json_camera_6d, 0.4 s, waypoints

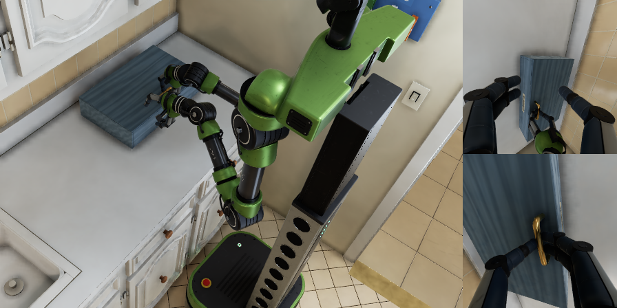R -267 -254 1981, -40 40 82, 66 75 -4, 4, tips 0 -11 144, 12 10 145, -12 11 146. L -276 -147 1744, -63 18 75, -56 -78 -28, 60, tips 0 39 146, 12 -38 146, -12 -38 146. Base. Camera 1539, 15 -62 -77
{"right": {"position": [-0.267, -0.254, 1.981], "rotation": [0.631, -0.532, 0.565, 0.663, 0.748, -0.035], "gripper": 0.004, "thumb": [0.000, -0.011, 0.144], "index": [0.012, 0.010, 0.145], "middle": [-0.012, 0.011, 0.146]}, "left": {"position": [-0.276, -0.147, 1.744], "rotation": [-0.540, 0.595, -0.596, -0.557, -0.783, -0.277], "gripper": 0.060, "thumb": [0.000, 0.039, 0.146], "index": [0.012, -0.038, 0.146], "middle": [-0.012, -0.038, 0.146]}, "base": [0.000, 0.000, 0.000]}

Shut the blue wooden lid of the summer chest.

{"right": {"position": [-0.266, -0.251, 1.983], "rotation": [0.631, -0.532, 0.565, 0.663, 0.748, -0.036], "gripper": 0.000, "thumb": [0.000, -0.001, 0.140], "index": [0.012, -0.001, 0.140], "middle": [-0.012, 0.001, 0.142]}, "left": {"position": [-0.276, -0.147, 1.744], "rotation": [-0.540, 0.595, -0.596, -0.557, -0.783, -0.277], "gripper": 0.060, "thumb": [0.000, 0.039, 0.146], "index": [0.012, -0.037, 0.146], "middle": [-0.012, -0.038, 0.146]}, "base": [0.000, 0.000, 0.000]}
